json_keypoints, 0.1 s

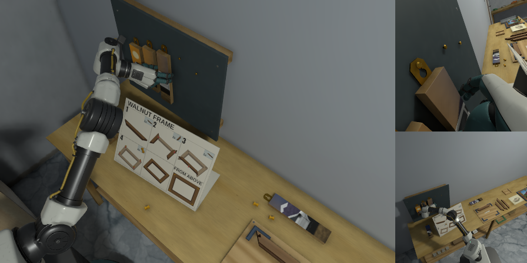R 409 -748 315, 18 -83 -53, -98 -22 1, 65, tips 16 6 125, 23 86 126, 6 85 125, -10 41 58, -22 40 53. Base. Camera -368 -343 1122, 47 -35 -81, -58 -81 2
{"arm": {"points": [387.8, -649.0, 378.4, 450.6, -739.0, 314.1, 367.9, -757.7, 315.3], "thumb": [15.6, 5.7, 124.5], "index": [23.4, 85.7, 125.6], "middle": [6.3, 85.4, 125.5], "ring": [-9.8, 40.9, 58.4], "little": [-21.7, 40.2, 53.5]}, "base": [0.0, 0.0, 0.000]}

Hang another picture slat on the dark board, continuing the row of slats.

{"arm": {"points": [387.2, -646.7, 378.5, 449.2, -737.0, 314.2, 368.3, -755.3, 315.3], "thumb": [15.0, 7.9, 124.5], "index": [23.4, 85.3, 125.6], "middle": [6.2, 86.1, 125.5], "ring": [-9.9, 41.2, 61.0], "little": [-20.9, 38.9, 57.2]}, "base": [-0.1, 0.1, 0.000]}
